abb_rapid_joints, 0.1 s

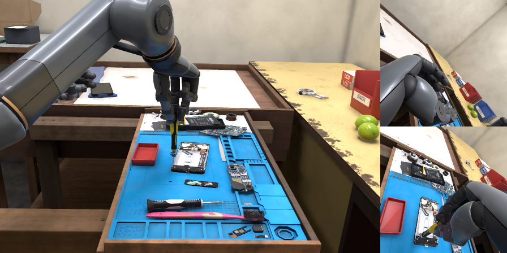R joints 47 32 -23 89 51 -76 -2, 695 -132 127, 6 4 -100, 78 62 7, 4, tips 16 35 123, 24 56 124, 6 54 125, -14 43 56. L joints 121 15 -127 114 -145 100 60, 549 22 160, 89 -45 -2, -45 -89 -5, 43, tips 17 -17 124, 26 -76 125, 6 -76 125, -13 -40 67. Torso joints 496. Camera 451 -746 353, 39 85 -36, 91 -40 3
T_ROB_R: MoveAbsJ [46.8,31.9,-22.7,88.5,51.4,-76.1,-2.2], vmax, fine, tool0;
T_ROB_R: g_MoveTo 3.6;
T_ROB_R: Set_thumb [16.4,34.7,123.2];
T_ROB_R: Set_index [24.3,55.9,124.5];
T_ROB_R: Set_middle [5.6,53.7,124.5];
T_ROB_R: Set_ring [-13.6,43.4,56.0];
T_ROB_L: MoveAbsJ [121.4,14.6,-126.9,114.0,-145.2,100.2,59.8], vmax, fine, tool0;
T_ROB_L: g_MoveTo 42.9;
T_ROB_L: Set_thumb [16.7,-16.9,123.5];
T_ROB_L: Set_index [26.2,-76.4,125.0];
T_ROB_L: Set_middle [5.6,-76.2,124.8];
T_ROB_L: Set_ring [-13.1,-40.3,66.7];
Set_torso [495.7];

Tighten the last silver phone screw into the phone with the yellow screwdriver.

T_ROB_R: MoveAbsJ [55.1,31.9,-21.2,73.1,73.4,-81.9,-35.7], vmax, fine, tool0;
T_ROB_R: g_MoveTo 0.0;
T_ROB_R: Set_thumb [17.6,45.0,120.2];
T_ROB_R: Set_index [24.3,48.3,121.7];
T_ROB_R: Set_middle [5.6,48.8,121.6];
T_ROB_R: Set_ring [-13.5,43.5,55.9];
T_ROB_L: Set_thumb [16.8,-17.0,123.6];
T_ROB_L: Set_index [26.1,-76.5,124.9];
T_ROB_L: Set_middle [5.6,-76.4,124.8];
T_ROB_L: Set_ring [-13.2,-40.4,66.3];
